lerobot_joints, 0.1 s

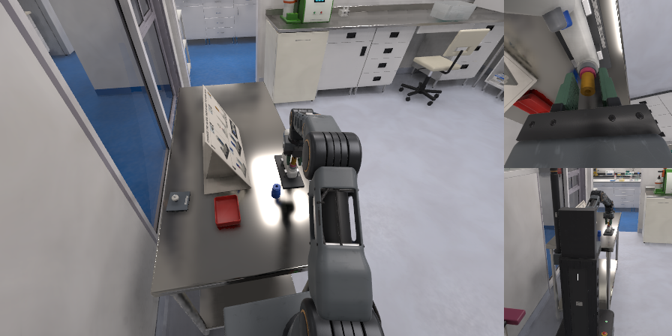R joints 12 52 65 0 63 0, 633 -123 113, 0 0 -100, -21 -98 0, 34. Torso joints 565. Base. Head -10 45. Camera 20 152 720, 70 -12 -71, -17 -99 0
{"j1.pos": 12.1, "j2.pos": 51.8, "j3.pos": 64.8, "j4.pos": -0.1, "j5.pos": 63.2, "j6.pos": 0.2, "grip.pos": 36, "t1.pos": 565.1, "forward.pos": 0.0, "left.pos": 0.0, "turn_left.pos": 0.0, "pan.pos": -9.9, "tilt.pos": 45.0}

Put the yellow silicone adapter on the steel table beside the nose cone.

{"j1.pos": 12.1, "j2.pos": 51.8, "j3.pos": 64.9, "j4.pos": -0.1, "j5.pos": 63.2, "j6.pos": 0.2, "grip.pos": 0, "t1.pos": 565.1, "forward.pos": 0.0, "left.pos": 0.0, "turn_left.pos": 0.0, "pan.pos": -10.0, "tilt.pos": 45.0}
